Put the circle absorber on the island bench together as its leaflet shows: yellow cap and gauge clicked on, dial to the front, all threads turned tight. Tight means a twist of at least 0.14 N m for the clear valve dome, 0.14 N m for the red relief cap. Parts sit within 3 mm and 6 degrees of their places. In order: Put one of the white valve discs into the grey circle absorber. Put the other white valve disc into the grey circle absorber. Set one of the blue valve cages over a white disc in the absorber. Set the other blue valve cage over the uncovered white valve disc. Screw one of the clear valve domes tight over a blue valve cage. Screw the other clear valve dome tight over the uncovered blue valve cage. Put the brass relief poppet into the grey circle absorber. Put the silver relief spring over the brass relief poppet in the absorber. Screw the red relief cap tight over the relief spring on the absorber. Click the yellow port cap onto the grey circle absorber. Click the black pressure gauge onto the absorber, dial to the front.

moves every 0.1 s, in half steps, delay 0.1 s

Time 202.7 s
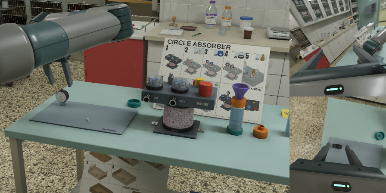C521 R421617578511593536597499474066e479540500 L373529583581520554552517416128e280588562

hold
hold
hold
hold
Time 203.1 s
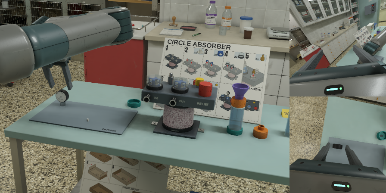C521 R421618578510593536597499474066e479541500 L373529583581520554552517416128e280588562

hold
hold
R503498496
R505498497
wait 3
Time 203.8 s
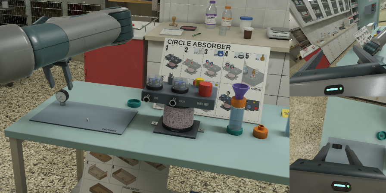C521 R422618578510593536597499474066e479541500 L373529583581520554552517416128e280588562

R501510496
R501520496
R501534496
R500542498e493524507
R500546498
